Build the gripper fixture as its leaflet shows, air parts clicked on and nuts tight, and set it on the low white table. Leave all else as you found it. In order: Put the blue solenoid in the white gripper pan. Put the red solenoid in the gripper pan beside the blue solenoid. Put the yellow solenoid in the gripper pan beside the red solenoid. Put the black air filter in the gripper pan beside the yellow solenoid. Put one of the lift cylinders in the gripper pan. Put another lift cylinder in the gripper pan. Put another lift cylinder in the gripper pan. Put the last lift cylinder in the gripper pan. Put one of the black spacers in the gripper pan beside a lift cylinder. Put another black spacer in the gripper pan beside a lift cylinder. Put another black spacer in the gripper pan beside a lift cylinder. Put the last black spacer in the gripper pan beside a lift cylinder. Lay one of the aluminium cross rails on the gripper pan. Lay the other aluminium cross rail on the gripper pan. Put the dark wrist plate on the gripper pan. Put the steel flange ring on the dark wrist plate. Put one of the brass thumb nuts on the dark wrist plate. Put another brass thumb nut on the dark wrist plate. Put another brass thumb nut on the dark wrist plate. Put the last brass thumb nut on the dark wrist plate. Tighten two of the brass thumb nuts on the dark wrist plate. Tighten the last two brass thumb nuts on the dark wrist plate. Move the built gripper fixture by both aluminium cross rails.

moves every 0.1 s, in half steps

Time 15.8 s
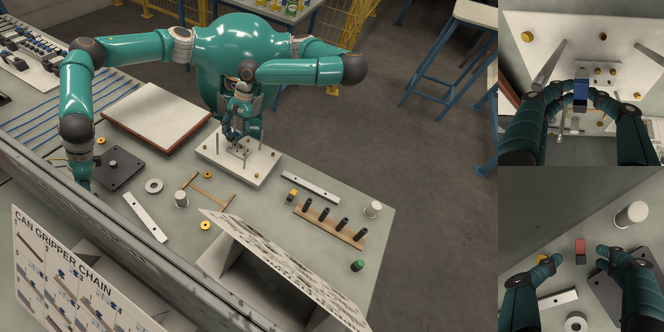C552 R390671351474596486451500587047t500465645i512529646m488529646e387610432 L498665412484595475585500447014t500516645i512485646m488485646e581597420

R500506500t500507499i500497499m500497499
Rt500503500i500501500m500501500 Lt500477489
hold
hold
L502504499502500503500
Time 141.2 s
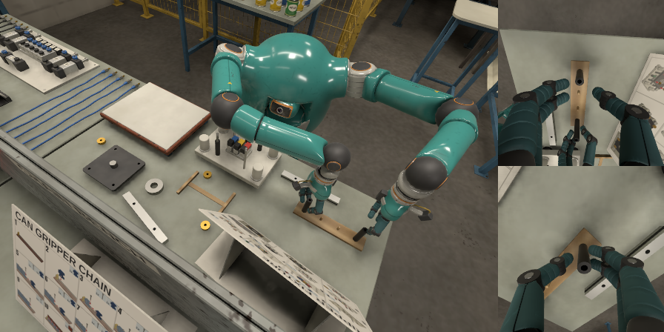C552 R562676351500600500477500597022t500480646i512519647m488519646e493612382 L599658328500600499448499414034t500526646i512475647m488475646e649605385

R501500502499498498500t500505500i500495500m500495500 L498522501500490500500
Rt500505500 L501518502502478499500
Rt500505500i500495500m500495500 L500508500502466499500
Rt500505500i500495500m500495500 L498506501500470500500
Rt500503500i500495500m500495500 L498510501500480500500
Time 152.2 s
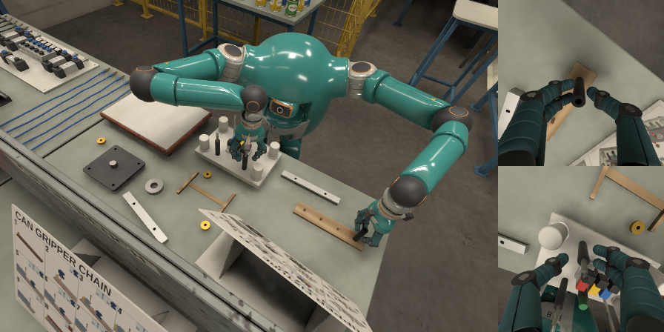C552 R511663388501600498400501509040t500471645i512528647m488527646e437611403 L599675328500600500497500400015t500516645i512484647m488484647e649611383

R484432479500550500500 L500500500t500495500i500505500m500505500
R458440453500568500500 Lt500495500i500505500m500505500
R435460428500578500500 Lt500495500i500505500m500505500
R423488415500582500500 Lt500501500i500505500m500500499
R418510410501584502500e482500517 L500498500t500498499i500501499m500502499
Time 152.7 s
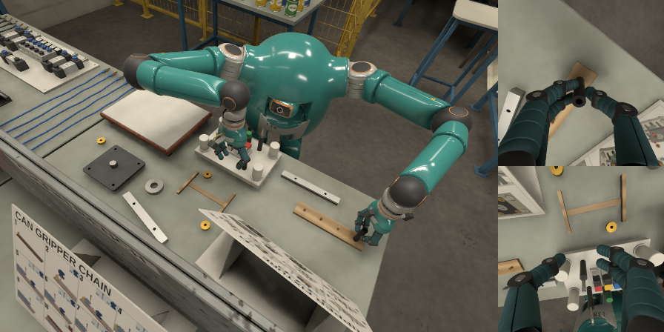C552 R496653371500600499429501571046t500468645i512531646m488531646e432606409 L599674328500600500497500400009t500514646i512489647m488486647e649611383

R418520413499584503500 L500484500t500495498i500502499m500504499
R414520415498584501500 L498468501t500490496i500504498m500507498
R406520426498582501500 L491452509t500492497m500506498
R397520438498582501500 L482442521
R389522456498582501500 L462442546m500506498
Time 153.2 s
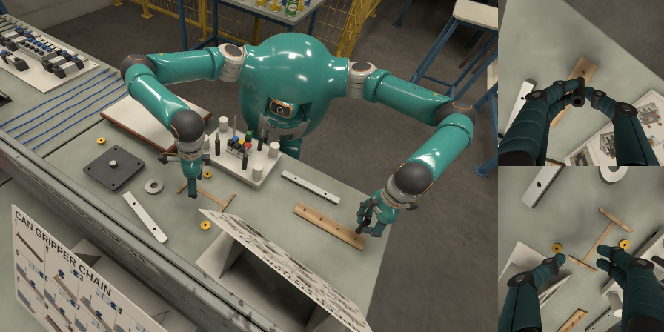C552 R469659351500600500502500600046t500468645i512531646m488531646e429608412 L596663332500600500497500400007t500512645i512489647m488487647e649607384

R385522470498584501500 L445450565
R380522482498584501500 L444458568e495472507
R380520489498582501500 L452468558t500493497i500505498m500507497e493476504
R389520493498576501500 L463476545t500492497i500506498m500508497e492480502
R398520493499572503500 L471482534
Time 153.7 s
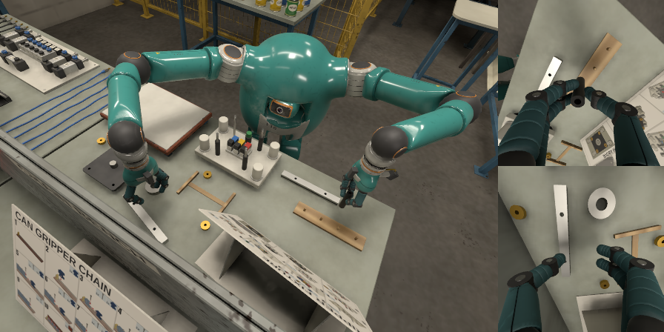C552 R437664347500600500571500570046t500468645i512531646m488531646e423611420 L583654347501600500497500400007t500512645i512489646m488487647e648600385

R409520493499562503500 L481486520
R426524495500552500500 L490494510501500502500
R452528497500538500500 L496498505
R474530498498526501500 Lt500493497i500505498m500507498
R488524500498514501500 Lt500494498i500504498m500506498
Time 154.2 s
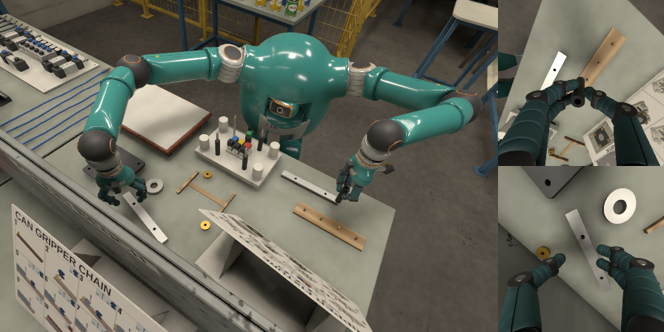C552 R422672346500600501593500537046t500468645i512531646m488531646e422614421 L581652350500600500497500400007t500512645i512489647m488487647e647599385

R496514500
hold
hold
hold
B499499502
B496495507
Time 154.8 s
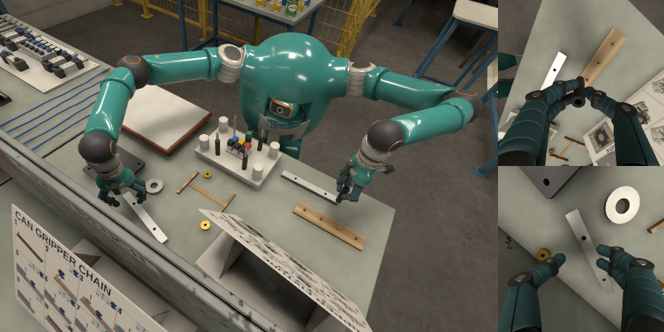C552 R422673346500600500593500537046t500468645i512531646m488531646e422614421 L581652350500600500497500400007t500512646i512489646m488487647e647599386

B491489513
B486483520
B481477527
B478472533
B475469537
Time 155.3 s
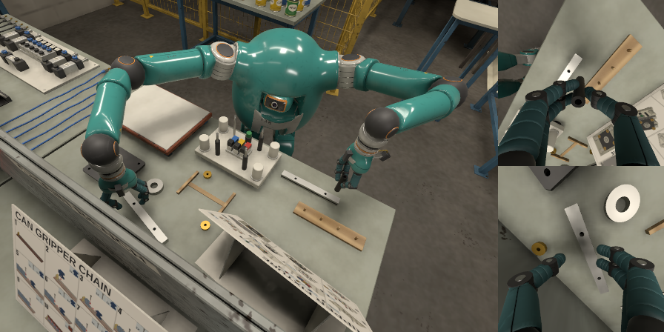C552 R425673344500600500589500545046t500468645i512531646m488531646e417614419 L582652362500600500506500400007t500512646i512489646m488487647e645599403

B473467540
B472465542
R500500500 B472464543
B472464543
B473465542
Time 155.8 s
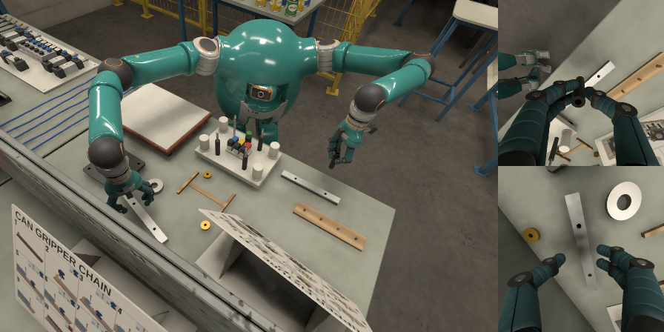C552 R429673342500600500581500559046t500468645i512531646m488531646e410614415 L582652385500600500522500402007t500512646i512489646m488487647e637599436

B475468539
B477471536
B480475531
B483480525
B487485518
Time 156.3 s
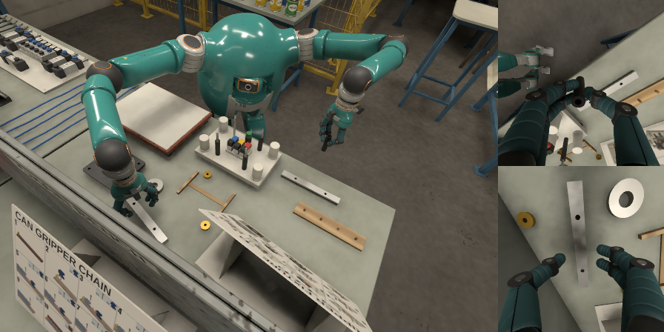C552 R433673341500600500573500569046t500468645i512531646m488531646e405614410 L579652403500600500534500406007t500512646i512489646m488487647e627599460

B492490511
hold
hold
hold
hold
